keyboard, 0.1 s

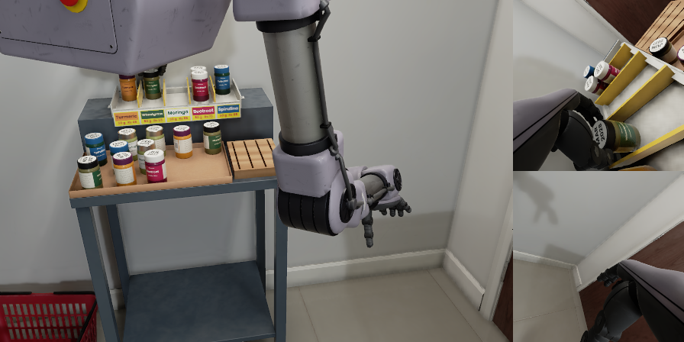R 284 624 924, 27 96 5, 55 -20 81, 96, tips 15 -12 123, 26 105 124, 5 106 125, -16 106 122, -40 102 103. L -341 375 1442, -13 92 37, -95 0 -33, 47, tips 15 -15 124, 23 -78 126, 5 -76 125, -12 -43 56, -28 -40 51. Base. Camera 1365, -1 45 89, 100 2 0

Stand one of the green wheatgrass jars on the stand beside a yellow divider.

L> r5 z9 thumb 0 3 0 index 0 -2 0 middle 0 -3 0 ring 0 0 2 little 0 0 2
